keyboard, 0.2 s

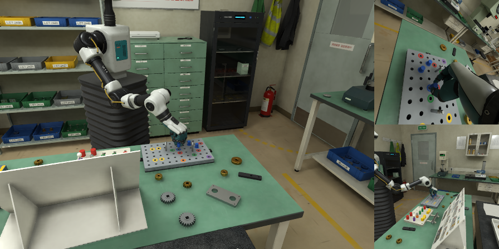R -25 567 935, 0 100 0, 97 0 -25, 2, tips 16 35 124, 16 60 125, 6 45 63, -10 42 56, -22 42 51. Base. Camera 624, 1 45 89, 100 -3 0

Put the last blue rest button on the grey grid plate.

> a1 f4 x2
